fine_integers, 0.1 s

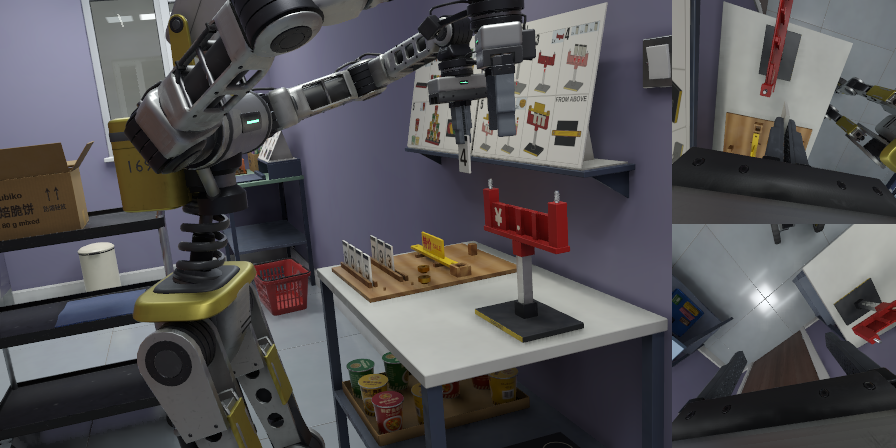R 516 -230 407, 0 0 -100, 0 100 0, 110. L 484 195 356, 3 -8 -100, -90 -44 1, 4. Base. Camera 433 -1058 465, -17 96 -20, 98 15 -11
51584,-22977,40725,5,31408,-13,11000,48380,19514,35636,26219,-16305,1069,376,0,0,0

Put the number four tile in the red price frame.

51585,-22985,40727,3,31412,2,11000,52232,15918,35939,26248,-16335,1177,40,-1,-2,-1
